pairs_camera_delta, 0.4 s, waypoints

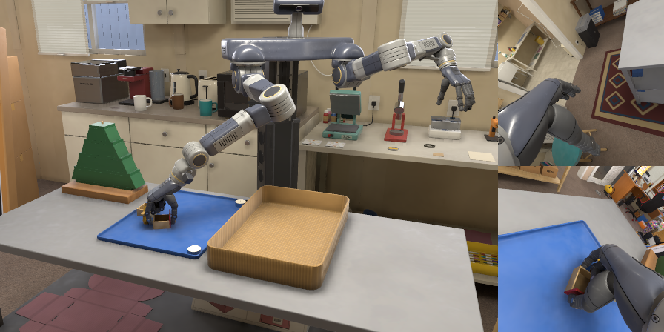R -275 172 1381, -1 95 31, -99 4 -15, 33, tips 15 14 124, 15 79 125, 7 45 63, -10 43 56, -22 42 51. L 735 -222 1600, 0 95 32, -32 -30 90, 96, tips 15 12 123, 21 -106 124, 4 -106 125, -13 -107 122, -28 -104 102. Base. Camera 629, 0 -95 -32

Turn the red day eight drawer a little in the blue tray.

R: position x=+0 y=+0 z=+0 grip=+7 thumb thumb_x=+0 thumb_y=-5 thumb_z=+0 index index_x=+0 index_y=+4 index_z=+0 middle middle_x=+0 middle_y=+0 middle_z=+1 ring ring_x=+0 ring_y=-1 ring_z=+0 little little_x=+1 little_y=-1 little_z=+0 | L: position x=+0 y=+0 z=+0 rotation rx=+0.0 ry=+0.0 rz=-0.1 | base forward=+0 left=+0 turn_left=+0.0
